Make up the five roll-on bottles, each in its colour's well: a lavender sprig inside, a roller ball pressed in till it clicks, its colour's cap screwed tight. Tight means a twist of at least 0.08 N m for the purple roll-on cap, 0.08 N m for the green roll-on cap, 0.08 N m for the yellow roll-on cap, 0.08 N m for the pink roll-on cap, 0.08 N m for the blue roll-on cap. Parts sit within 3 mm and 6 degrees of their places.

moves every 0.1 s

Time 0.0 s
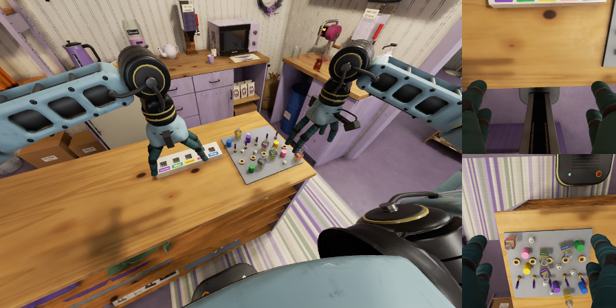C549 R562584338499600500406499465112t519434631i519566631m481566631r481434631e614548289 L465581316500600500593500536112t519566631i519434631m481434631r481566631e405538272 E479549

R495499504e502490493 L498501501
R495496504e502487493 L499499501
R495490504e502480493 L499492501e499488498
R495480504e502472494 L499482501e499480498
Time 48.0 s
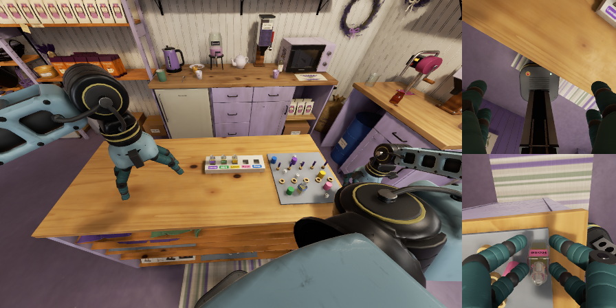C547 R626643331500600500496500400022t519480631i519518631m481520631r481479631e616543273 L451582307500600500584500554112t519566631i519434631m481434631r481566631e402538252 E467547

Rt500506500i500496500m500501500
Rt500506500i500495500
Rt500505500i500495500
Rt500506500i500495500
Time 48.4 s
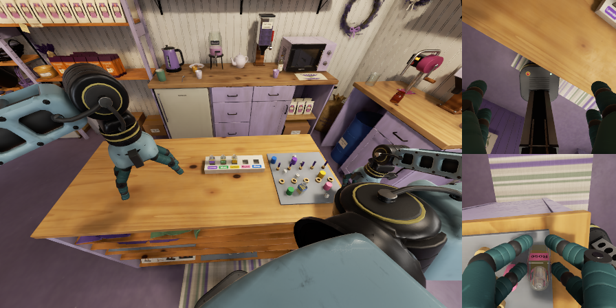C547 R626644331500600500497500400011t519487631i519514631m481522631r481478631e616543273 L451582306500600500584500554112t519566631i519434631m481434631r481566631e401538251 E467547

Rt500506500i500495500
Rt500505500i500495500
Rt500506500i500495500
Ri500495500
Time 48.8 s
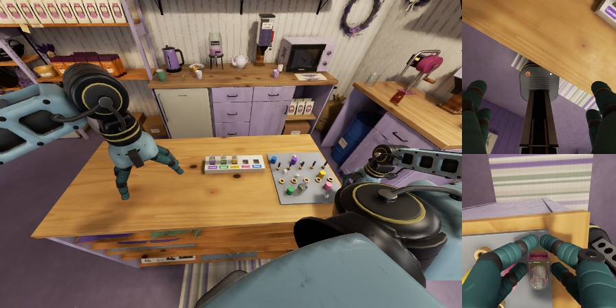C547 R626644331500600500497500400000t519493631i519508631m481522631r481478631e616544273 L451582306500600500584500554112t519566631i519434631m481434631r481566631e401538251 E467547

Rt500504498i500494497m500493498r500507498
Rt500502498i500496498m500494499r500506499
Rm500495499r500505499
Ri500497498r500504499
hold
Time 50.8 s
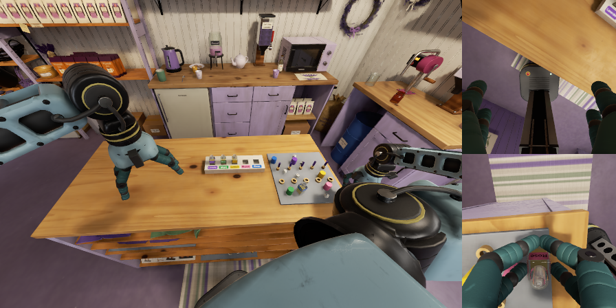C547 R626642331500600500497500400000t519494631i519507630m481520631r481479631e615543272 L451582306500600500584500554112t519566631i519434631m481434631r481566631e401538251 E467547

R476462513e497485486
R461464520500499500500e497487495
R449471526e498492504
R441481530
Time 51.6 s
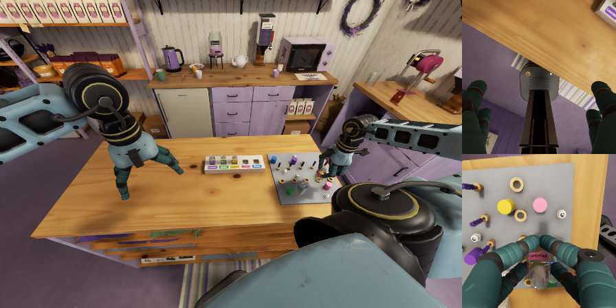C547 R596626345501600500499500400000t519494631i519507630m481520631r481479631e614540280 L451582306500600500584500554112t519566631i519434631m481434631r481566631e402538251 E467547

R434500531
R433502532
R434504533
R434506532500499501500
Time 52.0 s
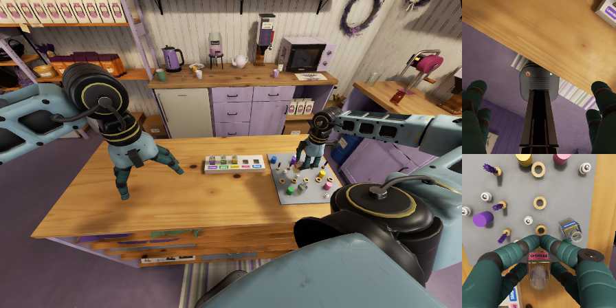C547 R575626355501600499500499400000t519494631i519507630m481520631r481479631e611546295 L451582306500600500584500554112t519566631i519434631m481434631r481566631e402538251 E467547

R435507532
R434508532
R434509532500499500500
R434510532
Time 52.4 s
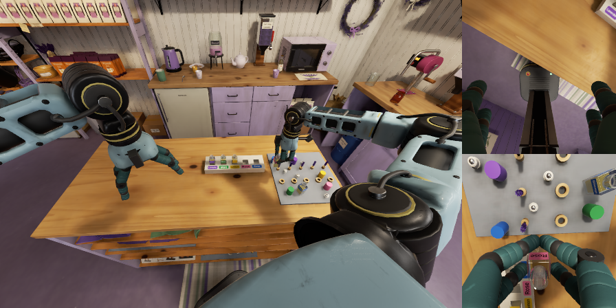C547 R555628364501600499501499400000t519494631i519507630m481520631r481479631e603555310 L451582306500600500584500554112t519566631i519434631m481434631r481566631e401538251 E467547

R434511532501499500500
R436513531501499501500e455524538
R439514529e454518534
R450515525501498500500e458515527
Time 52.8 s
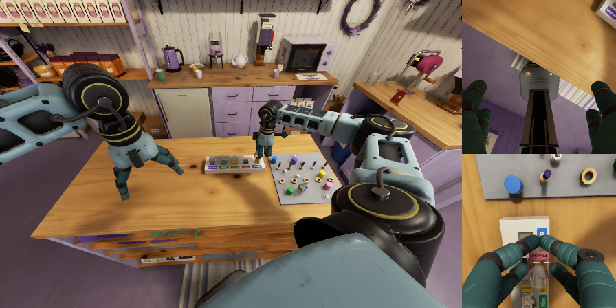C547 R535631373501600499502499400000t519494631i519507630m481520631r481479631e589564323 L451582306500600500584500554112t519566631i519434631m481434631r481566631e402538251 E467547

R462514519
R477511513
hold
hold
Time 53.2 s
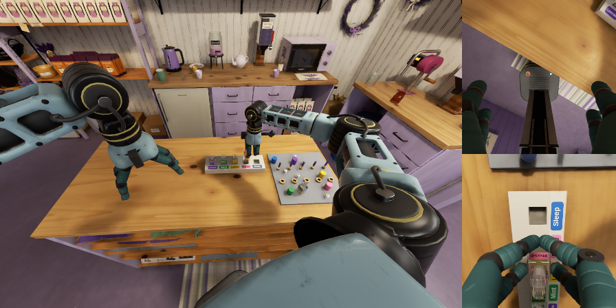C547 R525634378501600499503499400000t519494631i519507630m481520631r481479631e580568328 L451582306500600500584500554112t519566631i519434631m481434631r481566631e402538251 E467547

hold
hold
hold
hold
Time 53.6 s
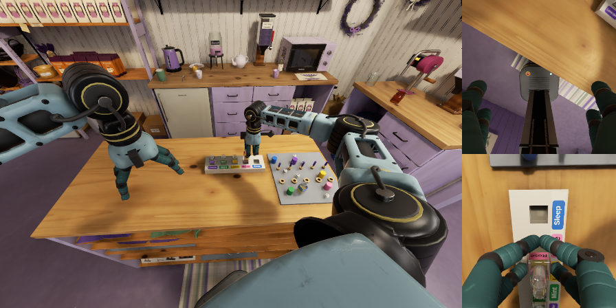C547 R525635378501600500504500400000t519494631i519507630m481520631r481479631e579568328 L451582306500600500584500554112t519566631i519434631m481434631r481566631e402538251 E467547

hold
hold
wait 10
R500509501500501501500
R499515501500503502500
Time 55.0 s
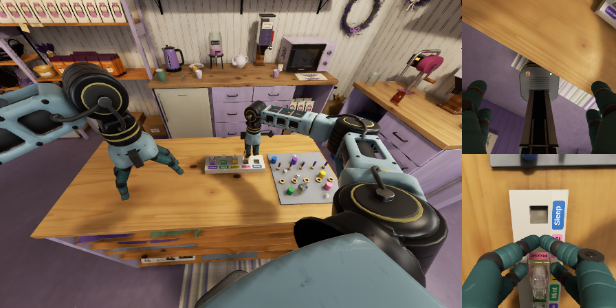C547 R525635378501600500503500400000t519494631i519507630m481520631r481479631e579568328 L451582306500600500584500554112t519566631i519434631m481434631r481566631e402538251 E467547

R499521501
R500522501
R500519502
R500516502
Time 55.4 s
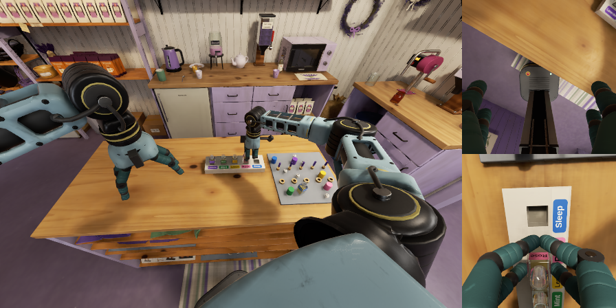C547 R524641378499600500501500400000t519494631i519507630m481520631r481479631e579570328 L451582306500600500584500554112t519566631i519434631m481434631r481566631e402538251 E467547

R500510502
hold
hold
hold
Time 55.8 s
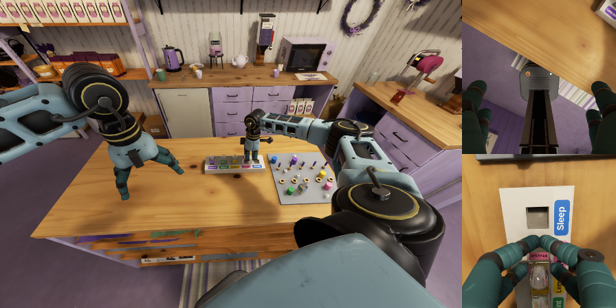C547 R524643378499600500501500400000t519494631i519507630m481520631r481479631e578570328 L451582306500600500584500554112t519566631i519434631m481434631r481566631e402538251 E467547

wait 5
Rt500498500i500500499m500497499r500503499
Rt500489501i500509501m500501500r500499500
Rt500482501i500517501m500505500r500496500
Rt500484500i500517501m500505500r500495500
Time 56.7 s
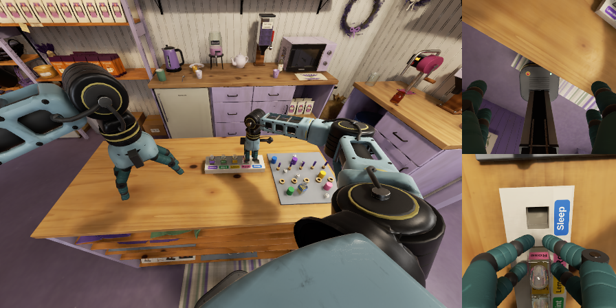C547 R524643378499600500501500400014t519484632i519514631m481522631r481478631e578570328 L451582306500600500584500554112t519566631i519434631m481434631r481566631e402538251 E467547

Ri500511500
Rr500498500
hold
hold
hold
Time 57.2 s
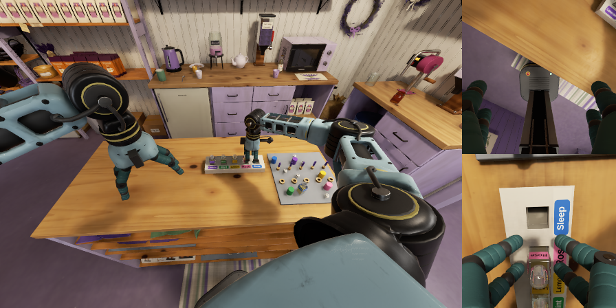C547 R524643378499600500501500400034t519475631i519525631m481526631r481474631e578570328 L451582306500600500584500554112t519566631i519434631m481434631r481566631e402538251 E467547

R500491501
R502479501t500496500i500504500m500503500r500497500
R510464496500498500500
R521457489499495499500m500503500r500497500
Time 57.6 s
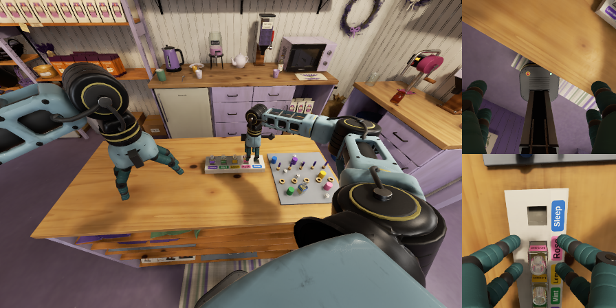C547 R526635377499600500502500400040t519472631i519528631m481528631r481472631e580568327 L451582306500600500584500554112t519566631i519434631m481434631r481566631e402538251 E467547

R536462478499492499500
R549473469499490500500
R559486463499490500500
R564494460499489500500
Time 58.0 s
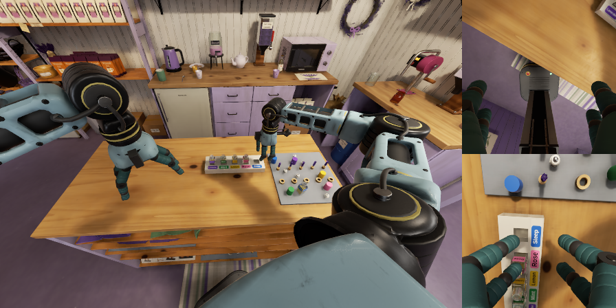C547 R540626368499600501512501401042t519471631i519529631m481529631r481471631e594561319 L451582306500600500584500554112t519566631i519434631m481434631r481566631e402538251 E467547

R565500459499489499500
R565504458499489499500
R565507458499489499500e535466442
R565510458499489500500e529466440
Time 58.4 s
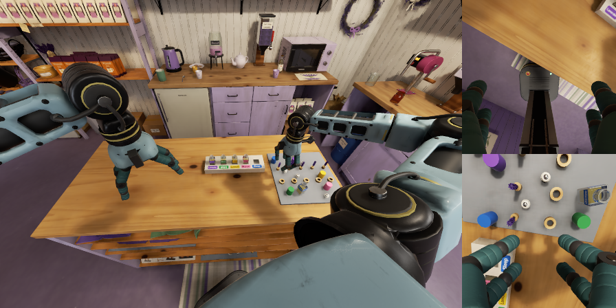C547 R558627356500600501522501402042t519471631i519529631m481529631r481471631e607551303 L451582306500600500584500554112t519566631i519434631m481434631r481566631e402538251 E467547

R565512459498490500500e523470441
R561515461498490500500
R551516468499490499500
R539517476499490499500
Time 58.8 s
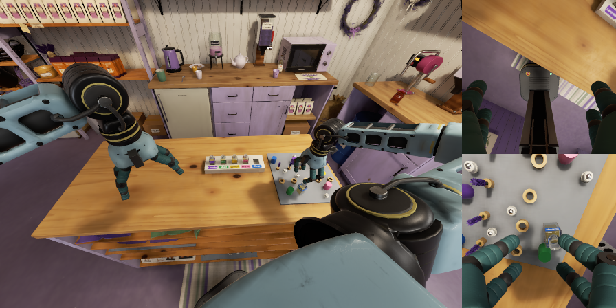C547 R578631343500600500534500406042t519471631i519529631m481529631r481471631e613543287 L451582306500600500584500554112t519566631i519434631m481434631r481566631e401538252 E467547

R524513486
R512508494499495500500
hold
R501503501500499500500
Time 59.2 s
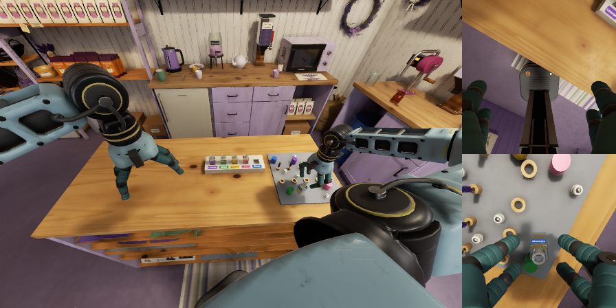C547 R583633340500600500539499408042t519471631i519529631m481529631r481471631e614540284 L451582306500600500584500554112t519566631i519434631m481434631r481566631e402538251 E467547

R501502502
hold
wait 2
R500510502t500502500i500496500m500496500r500503500
R500519502500499500500t500507499i500488498m500488498r500511498
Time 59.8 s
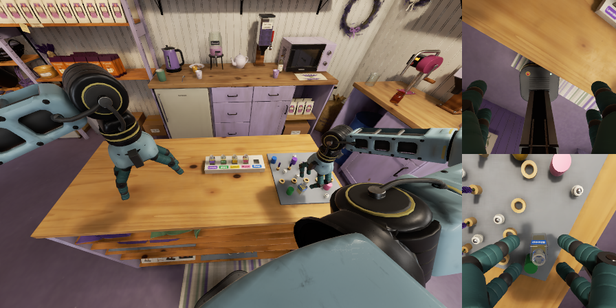C547 R583634340500600500539500408039t519472631i519527631m481527631r481472631e614540284 L451582306500600500584500554112t519566631i519434631m481434631r481566631e402538251 E467547

R500526502t500503499i500495499m500495499r500505499
R501527502t500508498i500488497m500488497r500512497
R501523502t500503501i500497501m500497501r500503501
R501518501
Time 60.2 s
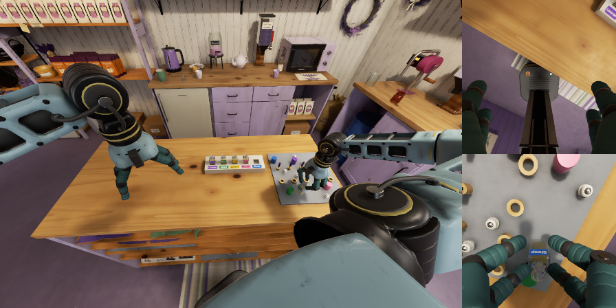C547 R583641340500600500540500408023t519479630i519518630m481518630r481482630e613542287 L451582306500600500584500554112t519566631i519434631m481434631r481566631e402538251 E467547

R500512501t500502502i500499502m500499502r500501502
Rt500504500i500497501m500502501r500497501
Rt500506500i500495500
Rt500506500i500495500
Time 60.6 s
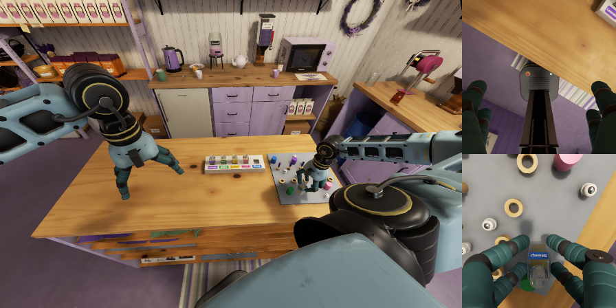C547 R583643340500600500540500408016t519483631i519515631m481521631r481478631e613543289 L451582306500600500584500554112t519566631i519434631m481434631r481566631e402538251 E467547

Rt500505500i500495500
Rt500506500i500495500
Rt500506500i500495500
Rt500506500i500495500
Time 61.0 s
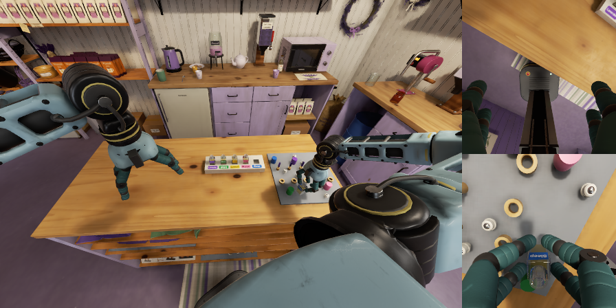C547 R583643340501600500540500408003t519491631i519509631m481521631r481478631e613543289 L451582306500600500584500554112t519566631i519434631m481434631r481566631e402538251 E467547

Rt500506500i500495500
Rt500502499i500497499m500496499r500503499
Rt500506496i500490495m500487496r500512496
Rt500511493i500482489m500479492r500521492
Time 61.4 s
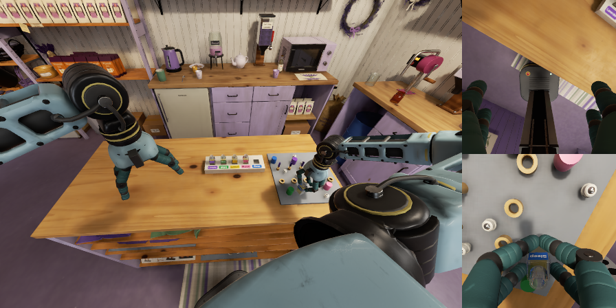C547 R583644340501600500540500408000t519494630i519506630m481519631r481479631e613543289 L451582306500600500584500554112t519566631i519434631m481434631r481566631e402538251 E467547

Ri500483490m500481492r500519493
Rt500503499i500494497m500492497r500509498
Rt500499500i500499499m500496499r500504499
Ri500499499m500496499
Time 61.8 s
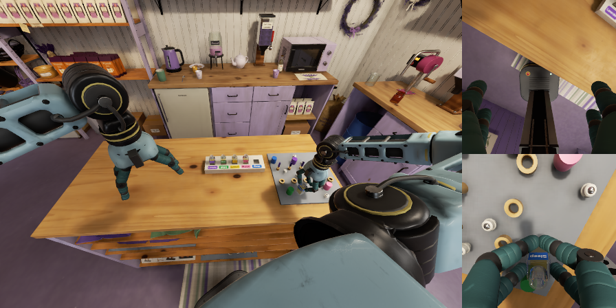C547 R583643340501600500540500408000t519493630i519506630m481519631r481479631e613543289 L451582306500600500584500554112t519566631i519434631m481434631r481566631e402538251 E467547

hold
hold
hold
hold
hold
hold
Rt500502500i500497499
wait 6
R501491502
R499480503
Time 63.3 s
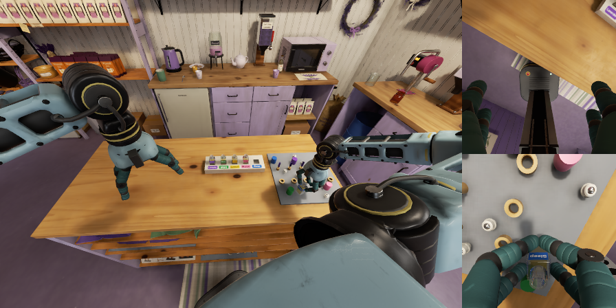C547 R583643340501600500540500408000t519493630i519507630m481520631r481479631e613543289 L451582306500600500584500554112t519566631i519434631m481434631r481566631e402538251 E467547

R490469511500502500500e502496489
R479465520499505500500e500502500
R465471533499508500500e497512517
R454481543499511501500
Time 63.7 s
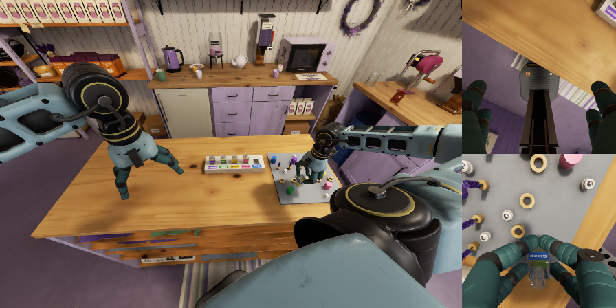C547 R579634343501600500537500407000t519493630i519507630m481520631r481479631e613543289 L451582306500600500584500554112t519566631i519434631m481434631r481566631e402538252 E467547

R447491549500512501500
R443497551500512501500
R442501552500512500500
R442503551501512500500
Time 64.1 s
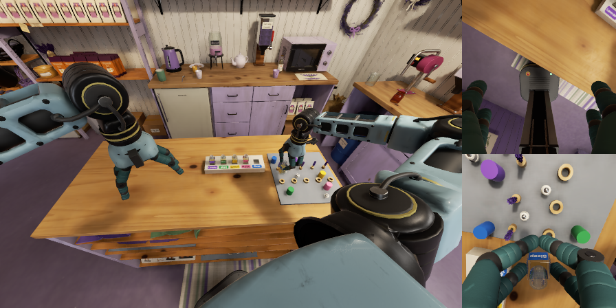C547 R561630359500600499524499403000t519493630i519507630m481520631r481479631e606552304 L451582306500600500584500554112t519566631i519434631m481434631r481566631e402538251 E467547

R443506551501512500500
R445509548501513500500
R454512541501513500500
R465514531501512500500
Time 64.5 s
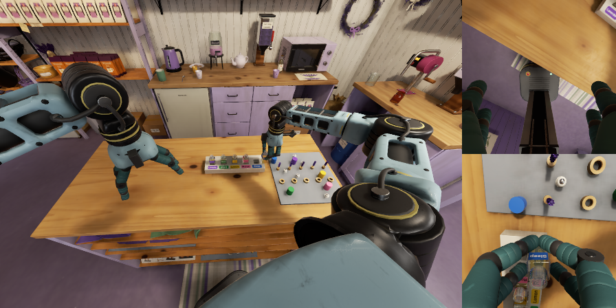C547 R544632374500600499511499401000t519493630i519507630m481520631r481479631e593562319 L451582306500600500584500554112t519566631i519434631m481434631r481566631e402538251 E467547

R479512520
hold
R497504505501502501500
hold
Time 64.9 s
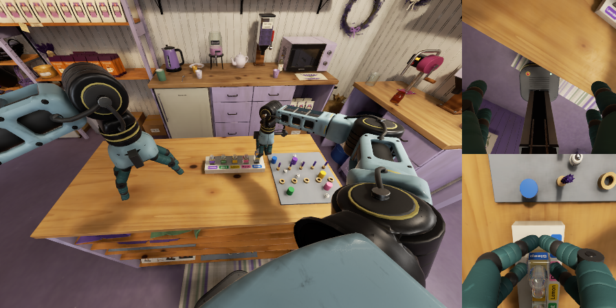C547 R539634378500600500504499400000t519493630i519507630m481520631r481479631e588565323 L451582306500600500584500554112t519566631i519434631m481434631r481566631e402538251 E467547

hold
R500502502500500500500
hold
hold
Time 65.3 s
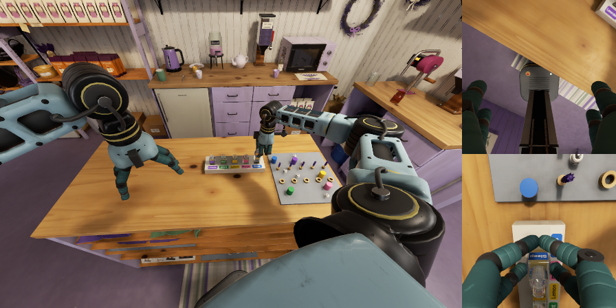C547 R539634378500600500503500400000t519493630i519507630m481520631r481479631e588565323 L451582306500600500584500554112t519566631i519434631m481434631r481566631e402538251 E467547

hold
hold
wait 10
R500509502
R500516501500501500500
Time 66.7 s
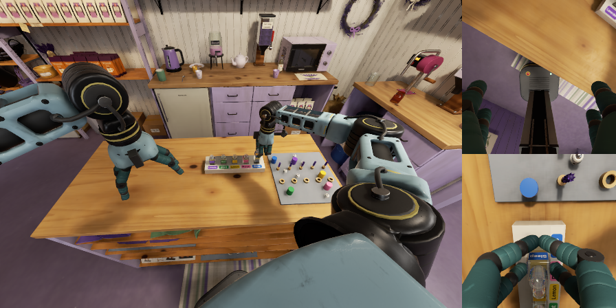C547 R539635378500600500504500400000t519493630i519507630m481520631r481479631e588565323 L451582306500600500584500554112t519566631i519434631m481434631r481566631e402538251 E467547

R500522501
R500523501
R500520502
R500516502
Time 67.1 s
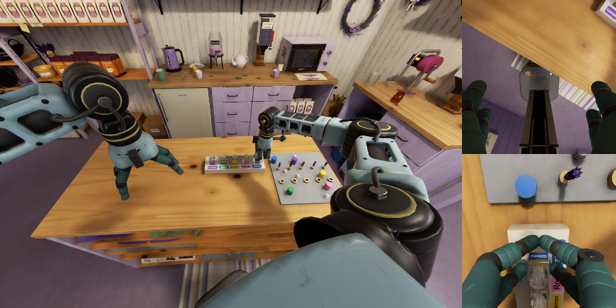C547 R538641378500600500503500400000t519493630i519507630m481520631r481479631e587567324 L451582306500600500584500554112t519566631i519434631m481434631r481566631e402538251 E467547

hold
hold
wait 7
Rt500501499i500498499m500496499
Rt500495500i500504500m500499499r500502499
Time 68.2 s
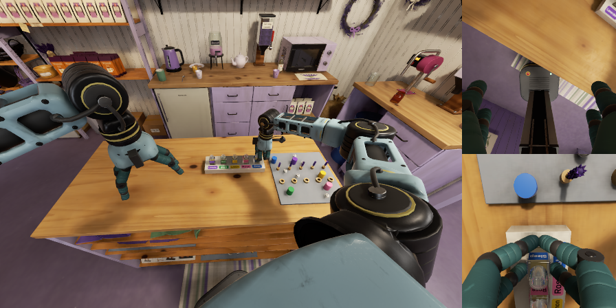C547 R538643378500600500503500400000t519493630i519507630m481520631r481479631e586568324 L451582306500600500584500554112t519566631i519434631m481434631r481566631e402538251 E467547

Rt500486501i500513501m500503500r500498500
Rt500483501i500518501m500505500r500496500
Rt500487500m500505500r500496500
Rt500493500
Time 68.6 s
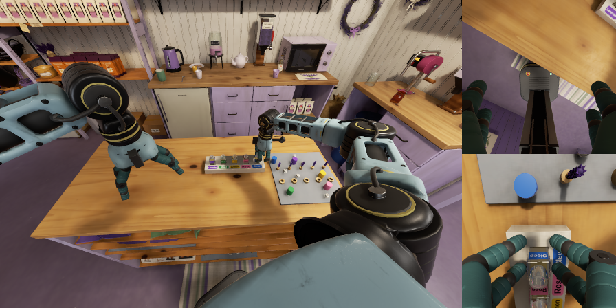C547 R538643378500600500503500400028t519477631i519522631m481524631r481476631e586568324 L451582306500600500584500554112t519566631i519434631m481434631r481566631e402538251 E467547

hold
hold
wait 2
R500493502
R500483502
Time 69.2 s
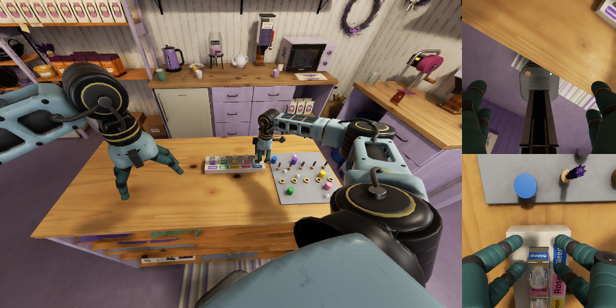C547 R539643378500600500503500400035t519475631i519525631m481526631r481474631e586568324 L451582306500600500584500554112t519566631i519434631m481434631r481566631e402538251 E467547

R501468501e508484498
R505460499t500505500i500495500m500495500r500504500
R519466492499500500500
R534480485t500505500i500495500m500495500r500504500
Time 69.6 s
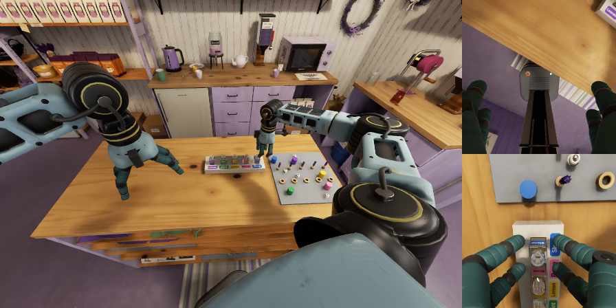C547 R540631377500600500503500400028t519478631i519522631m481523631r481477631e590563322 L451582306500600500584500554112t519566631i519434631m481434631r481566631e402538251 E467547

R544500480t500501500i500499500m500499500r500501500
R545514480t500505498i500493498m500493498r500507498
R536523484t500501500i500499500m500498500r500503500
R524524490t500506499i500492498m500492498r500508498
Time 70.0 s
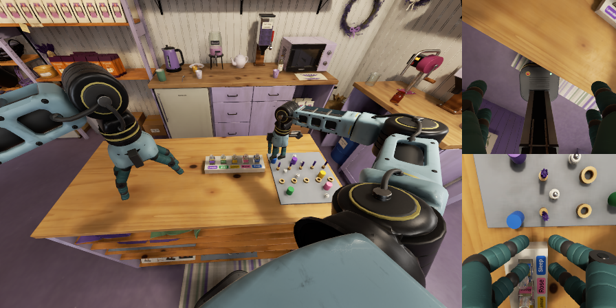C547 R553632371500600500503500400019t519482630i519518630m481518630r481481630e598559315 L451582306500600500584500554112t519566631i519434631m481434631r481566631e401538251 E467547

R512519496t500510496i500484494m500485494r500515495
R505512499t500498501i500502501m500502501r500498501
R502506501
hold
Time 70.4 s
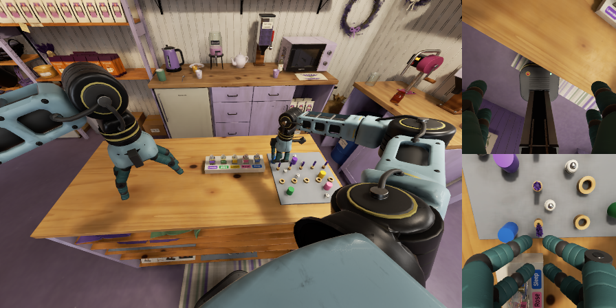C547 R556637370500600499503499400015t519483631i519514630m481515630r481485630e600559313 L451582306500600500584500554112t519566631i519434631m481434631r481566631e402538251 E467547

hold
hold
R500508502t500501500i500499500m500499500r500500501
R499513502t500505498i500494498m500494498r500505498
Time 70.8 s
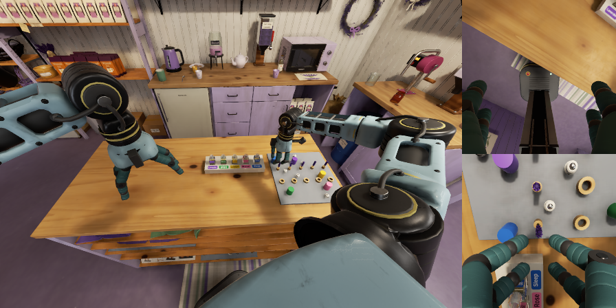C547 R556637370500600500503500400021t519481631i519518631m481519631r481481631e600559314 L451582306500600500584500554112t519566631i519434631m481434631r481566631e402538251 E467547

R499517501t500503500i500498500m500498500r500503500
R499518501t500503499i500496499m500496499r500505499
R500516501t500499501i500501501m500502501r500499501
R500513502t500500501m500501501r500500501
